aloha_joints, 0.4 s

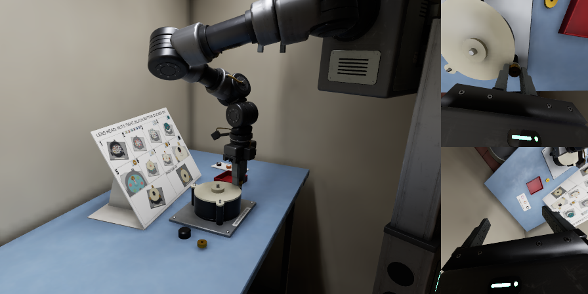R joints 147 -4 -133 104 -30 45 -159, 456 -22 488, 0 0 -100, 0 100 0, 110. L joints 74 34 -118 124 -65 -31 6, 334 237 94, 0 0 -100, 18 -98 0, 23. Torso joints 926. Base. Camera -319 885 479, 72 -63 -29, -65 -76 2
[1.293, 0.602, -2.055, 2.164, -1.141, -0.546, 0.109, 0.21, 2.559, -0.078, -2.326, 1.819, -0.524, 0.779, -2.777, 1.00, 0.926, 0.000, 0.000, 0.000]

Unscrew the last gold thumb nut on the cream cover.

[1.262, 0.619, -2.007, 2.165, -1.174, -0.556, 1.081, 0.00, 2.559, -0.079, -2.325, 1.819, -0.524, 0.779, -2.776, 1.00, 0.926, 0.000, 0.000, 0.000]
